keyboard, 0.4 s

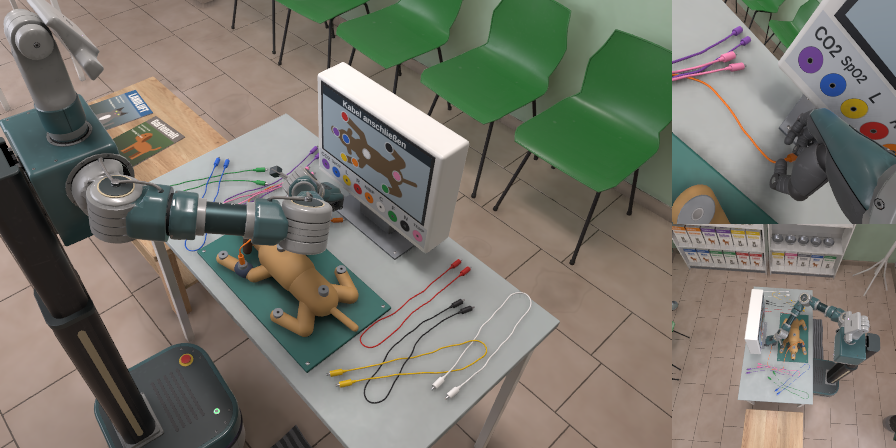R -31 1179 1119, -1 100 -1, 61 1 79, 12, tips 18 28 106, 18 67 107, 7 43 74, -10 40 66, -22 39 60. Base. Camera 1209, 0 74 67, 100 0 0

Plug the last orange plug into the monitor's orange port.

> a2 r3 s2 i3 e16 j3
